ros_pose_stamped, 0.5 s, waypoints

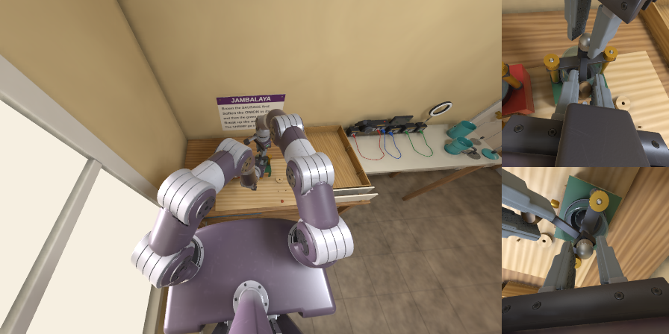R 575 -122 1077, 0 0 -100, 87 49 0, 30. L 508 -102 1070, 76 -31 -57, -38 -92 0, 20. Base. Camera 13 -8 1844, 52 -5 -85, -10 -100 0
right_pose: {position: {x: 0.5747, y: -0.1224, z: 1.0766}, orientation: {x: 0.505, y: 0.863, z: -0.002, w: 0.001}}
right_gripper: {position: 0.0304}
left_pose: {position: {x: 0.5085, y: -0.1016, z: 1.0697}, orientation: {x: 0.870, y: -0.173, z: 0.453, w: 0.090}}
left_gripper: {position: 0.0205}
base: {forward: 0.0000, left: 0.0000, turn_left: 0.000}

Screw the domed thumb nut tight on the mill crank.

right_pose: {position: {x: 0.5756, y: -0.1229, z: 1.0773}, orientation: {x: -0.019, y: 1.000, z: 0.002, w: -0.001}}
left_pose: {position: {x: 0.5084, y: -0.1018, z: 1.0698}, orientation: {x: 0.869, y: -0.174, z: 0.454, w: 0.091}}
left_gripper: {position: 0.0180}
base: {forward: 0.0001, left: 0.0001, turn_left: 0.000}
